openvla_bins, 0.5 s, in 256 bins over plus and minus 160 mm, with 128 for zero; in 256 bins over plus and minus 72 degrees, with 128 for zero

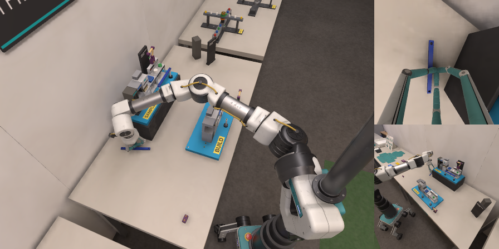R -268 106 1265, -2 34 94, 47 -83 31, 0, tips 0 -5 199, 3 3 200, -6 3 199. Base. Camera 1084, -3 -60 -80

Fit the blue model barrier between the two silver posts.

130 141 118 128 128 128 0 128 128 128 128 128 128 128 128 128 128 128 128
